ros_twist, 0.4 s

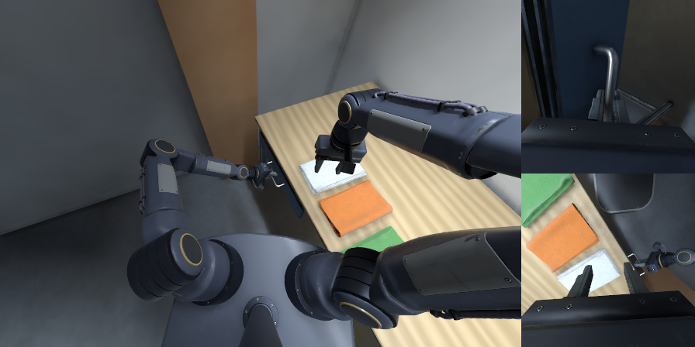R 355 -159 1061, 0 0 -100, 0 100 0, 50. L 527 -8 689, 36 -68 -64, -31 56 -77, 12. Base. Head 6 60. Camera 40 6 1555, 49 5 -87, 10 -100 0

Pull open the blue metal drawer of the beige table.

right_twist: {linear: {x: 0.000, y: 0.000, z: 0.000}, angular: {x: 0.00, y: 0.00, z: 0.00}}
right_gripper: {position: 0.050}
left_twist: {linear: {x: -0.042, y: 0.076, z: 0.000}, angular: {x: 0.00, y: 0.00, z: 0.00}}
left_gripper: {position: 0.000}
cmd_vel: {linear: {x: 0.000, y: 0.000}, angular: {z: 0.000}}
head: {pan: 0.00, tilt: 0.00}
